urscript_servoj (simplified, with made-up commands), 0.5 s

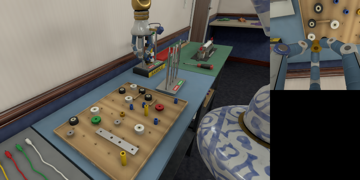R joints -8 31 -31 88 17 66 -80, 545 -113 993, 0 0 -100, 59 81 0, 16, tips 0 -14 146, 15 9 146, -14 8 146. Torso joints 515. Base. Camera 184 442 1220, 50 -69 -52, -82 -57 -4
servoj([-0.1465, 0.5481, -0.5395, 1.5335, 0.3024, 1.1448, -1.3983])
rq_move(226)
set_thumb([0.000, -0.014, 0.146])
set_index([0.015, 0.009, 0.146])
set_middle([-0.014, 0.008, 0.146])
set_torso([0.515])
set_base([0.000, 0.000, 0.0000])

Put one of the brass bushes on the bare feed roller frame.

servoj([0.0433, 0.4512, -0.5633, 1.5250, 0.2524, 1.2466, -1.6392])
rq_move(252)
set_thumb([0.000, -0.008, 0.143])
set_index([0.008, 0.004, 0.142])
set_middle([-0.008, 0.005, 0.143])
